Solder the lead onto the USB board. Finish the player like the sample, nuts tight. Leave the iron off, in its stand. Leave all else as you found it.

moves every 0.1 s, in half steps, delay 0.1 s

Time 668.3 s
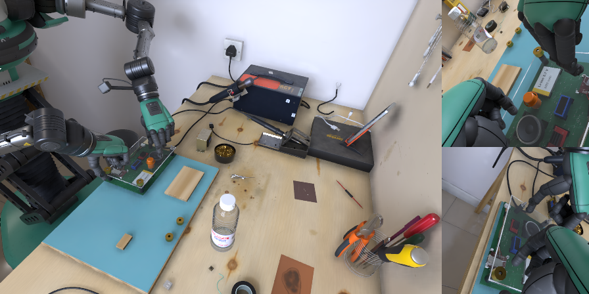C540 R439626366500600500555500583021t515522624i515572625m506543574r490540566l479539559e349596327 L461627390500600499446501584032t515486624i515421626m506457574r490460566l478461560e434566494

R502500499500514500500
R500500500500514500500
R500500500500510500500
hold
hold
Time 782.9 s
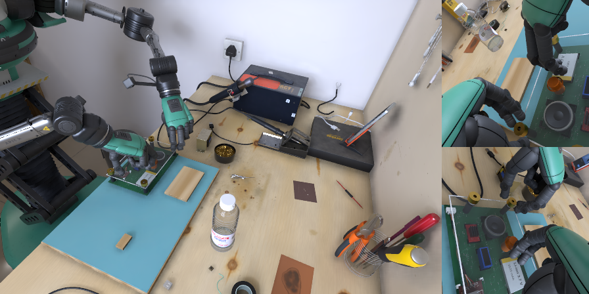C540 R452627370501600500589499546051t515514624i524580625m507579625r490540566l479539559e353597332 L474626394500600500440499580020t515471624i524436625m506436625r490460566l479460559e432573494

Ri500499500 L502502499500414500500
L502500499500448500500
hold
hold
Ri500498500m501500500 L502502499502500499500t500496500i500505500m500504500
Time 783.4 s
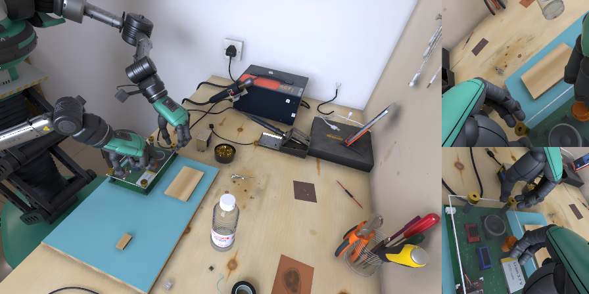C540 R452627370501600500589499546051t515514624i524580625m506580625r490540566l479539559e353597332 L474626394500600499410500544020t515471624i524436625m506436625r490460566l478461560e431576489

Lt500495500m500505500
Lt500495500i500505500m500505500
Lt501500500i500506500m500505500
Rm500500501 Lt500501500i500501500m500505500
Lm500505500
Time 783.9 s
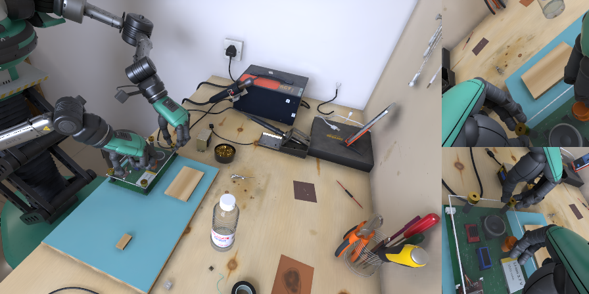C540 R452627370501600500589499546051t515514624i524580625m507580625r490540566l479539559e353597332 L474626394500600500410500544012t515468625i524441626m506443625r490460566l478461560e431576489

Rt500498501 Lt500497500i499504499m500501500
Lt501490497i499508498m500502498r500500499l500500499
Lt501486496i499509497m500505497r500500497l501500497
hold
Ri500501500 L499500498500514500500i498509497r500500497l501499497
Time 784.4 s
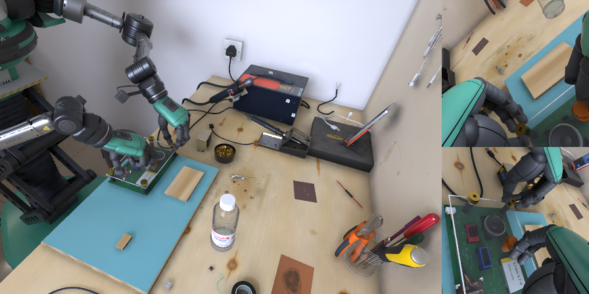C540 R452627370501600500589500546050t515514625i524578625m506579626r490540566l479539559e354597332 L474626394500600500410500544009t515467624i525442626m506445625r490460564l479461557e431576489

L499500498500550500500r500500497l501499497
L500500500500582500500t502488496r500500497
L500500500500598500500t502486496i498510497m499506497r500500497l500500498
L500500500500600500500t502485495i498511496r500500497l500500498e507474510
Rt500498500 L501498498498596499500t501484495i497512496m500507497l500500498
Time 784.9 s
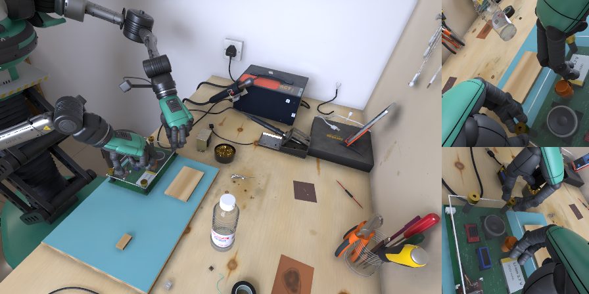C540 R452627370501600500589500546050t515514625i524579625m506579625r490540566l479539559e354597332 L474627394500600501455499589007t516466624i525441626m505445625r490460559l479460554e432572494

L502498499498592499500r500499498l500499498
L502498499498594501500
Rm499500500 L502500499500598500500r500499499
Rt500498500 L501500498499600498500
L499500498499592498500t499485495i498513495m499507496r499499499l500499499
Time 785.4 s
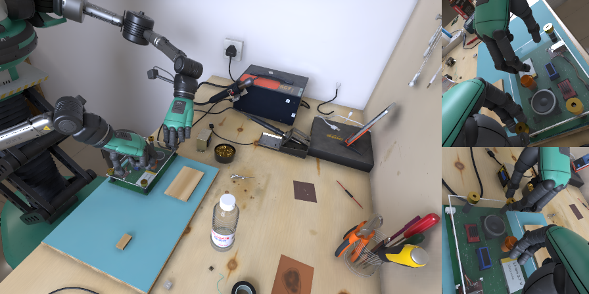C540 R452627370501600500589500546050t515514625i524579625m506579625r490540566l479539559e354597332 L474627394500600500536500593007t517465624i524441626m506445625r491459557l479459552e434573480

L500500500500558500500
L500500500500524500500
Li497511496m500506497r500499499
hold
Rm501500500 Lt500489497i498507498m500505498
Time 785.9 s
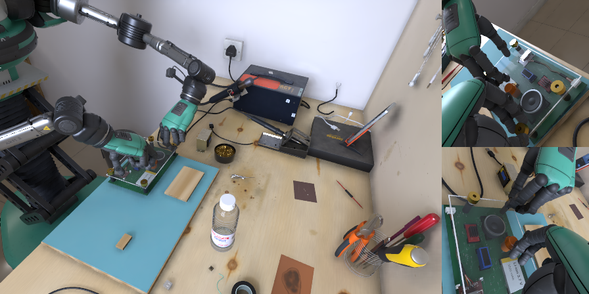C540 R452627370500600500589500546050t515514624i524579625m506579625r490540566l479539559e354597332 L474627394500600500559500581008t515466624i525442626m506445625r490458556l478458551e434571471

Lt500497499i500502499m500502499
Lt500501500i501500500m500499500r500501501
Lt500501500i500499500
Ri500500501 Lt500502500i500499500m500498500
Lt500502500i500498500m500498500
Lt500505500i499494499m500493500r500500502l500501501
Lt500502500i499495499m500492500l500501503
Li499497500m500495500r500501506l501502504
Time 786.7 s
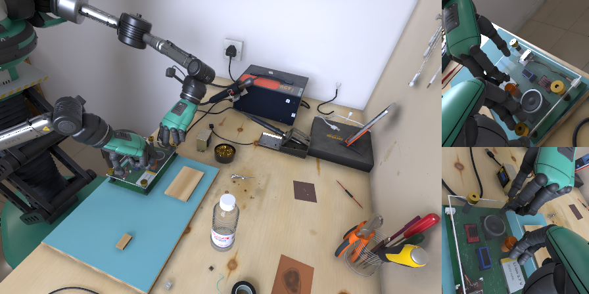C540 R452627370501600500589499546050t515514624i524579626m507579625r490540566l479539559e353598332 L474626394500600500559500581018t515471625i525437626m506439625r490459558l478459551e434571471

Rt500499500 Li499500500r500501504l500500504
L502500499500492500500m501500500l500501502
L502500499500458500500r500500502l500500502e500502554
L502500501501422502500r500500502
Ri500501499 L501500502501404502500r500500502l500500502
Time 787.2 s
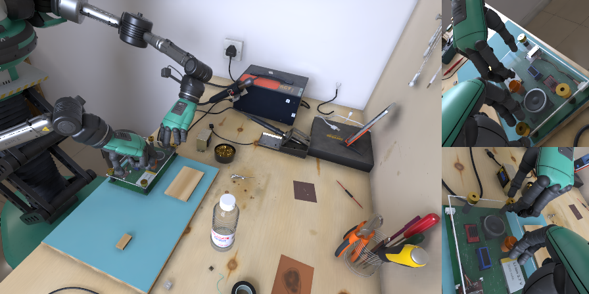C540 R452627370501600501589499546050t515514624i524579626m507579625r490540566l479539559e353597332 L475626394500600501535499594020t515471625i523435626m507435625r490460564l478460557e434572480

L500500500501400502500r500500502
L499500498498402501500r500500502l500500502
L498502499498404501500e489506543
L498502499499404502500l501500501e484528519
L499502498501402502500l501501501
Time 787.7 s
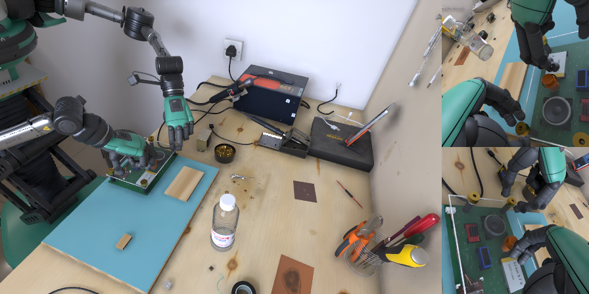C540 R452627370500600500589500546050t515514624i524580625m507579625r490540566l479539559e353597332 L474627394500600500453500588020t515471625i523435626m507435625r490460566l478460559e431573494

Ri500500501m499500501 L502502499501400502500
L504500499500404500500
L504502499500436500500
Rt500499500
hold
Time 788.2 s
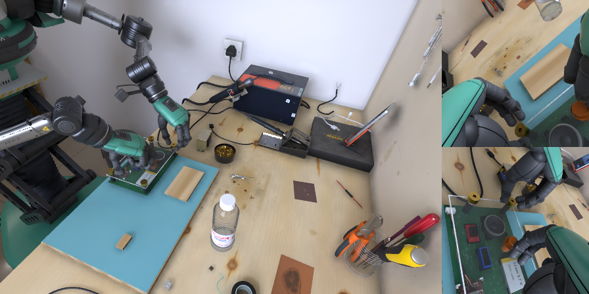C540 R452627370501600500589499546050t515514624i524579626m506579625r490540566l479539559e353597332 L474626394500600499410500544020t515471625i523435626m507435625r490460566l479461560e430578489

Lt500497500i500503500m500503500
Rm500501500 Lt500495500i500505500m500505500
Lt500495500i500505500m500505500
Lt499500500i500506500m500505500
L502500499i500506500m500505500
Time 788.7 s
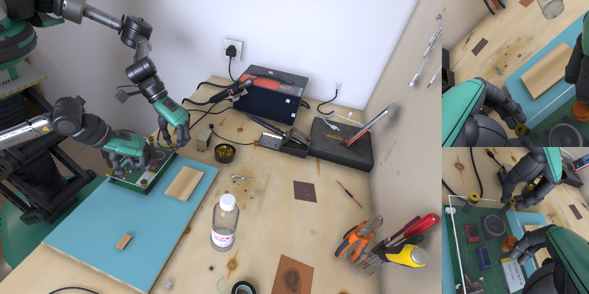C540 R452627370501600500589499546050t515514624i524579626m506579625r490540566l479539559e353597332 L474626394500600499410500544013t515468625i524440626m507440625r490460566l479461560e430578489

Li500501499m500505500
Lm500505500
Rm501501500 Lt500495499i499505499m500501499
Lt501489497i499508499m499503498r500500498l500500498
Lt501485496i499510498m499505497r500500497
